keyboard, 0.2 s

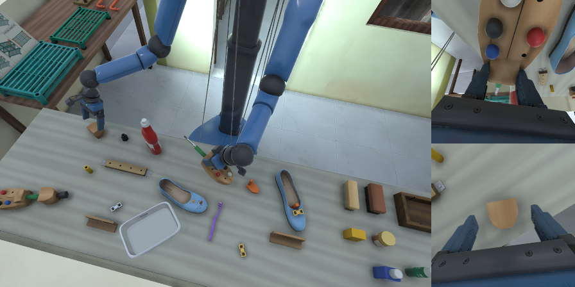R -536 895 628, -23 92 -32, -81 0 59, 94. L 19 843 424, -45 82 35, -68 -6 -73, 48. Base. Camera 980, 4 86 51, 100 -5 0

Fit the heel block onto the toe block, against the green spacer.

R> a2 f12 s4 L> x10
